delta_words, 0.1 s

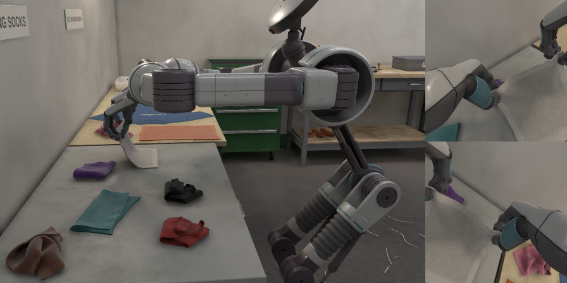R -387 453 1717, 1 100 0, -98 1 -18, 0, tips 22 50 151, 30 71 154, 6 69 153. L -363 452 1514, 0 99 10, 100 0 6, 0, tips 22 -50 151, 29 -70 154, 6 -68 152. Base. Camera 1394, 0 30 95, 100 -1 0

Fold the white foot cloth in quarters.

R right 3 down 7 away 1 tipleft 2t501508498i499493498m500498499 L right 3 down 7 away 1 tipnear 1 tipleft 2t501492497i500507498m500500500
